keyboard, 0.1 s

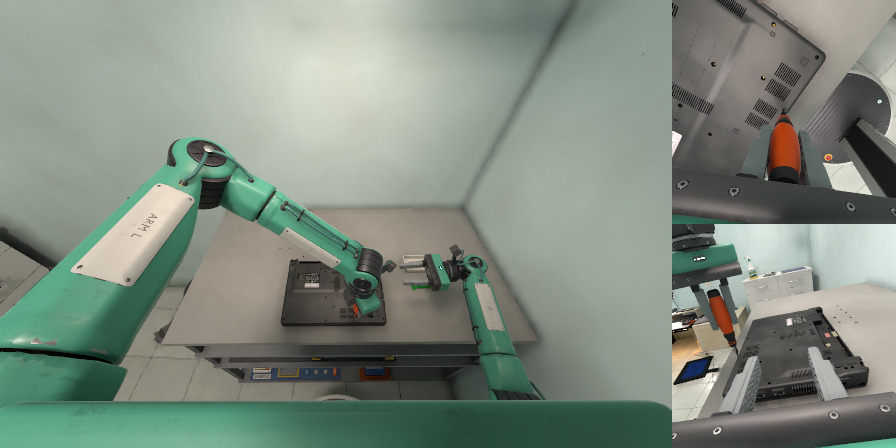R 226 641 390, -99 12 -1, -1 0 100, 50. L 65 637 276, 0 100 0, 40 0 -92, 26. Base. Head 0 46. Camera 759, 0 72 69, 100 0 0

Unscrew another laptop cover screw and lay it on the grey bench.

L> f3 e2 x26
